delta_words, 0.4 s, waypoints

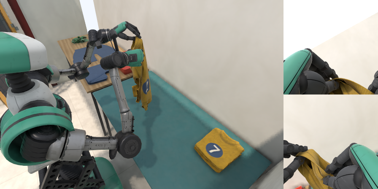R -44 343 706, -12 38 92, 99 1 13, 0, tips 14 38 126, 22 51 126, 4 50 126, -12 48 122, -28 49 109. L -26 288 767, 86 50 12, -49 87 -7, 0, tips 16 -39 125, 22 -53 126, 4 -49 127, -12 -47 122, -27 -49 109. Base. Camera 1717, -1 66 75, 100 2 0

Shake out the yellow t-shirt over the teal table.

R right 0t506540479i497477489m501489493r500501500l500500500 L right 0t504461479i497523489m502513493r500500500l500500500 B500500500
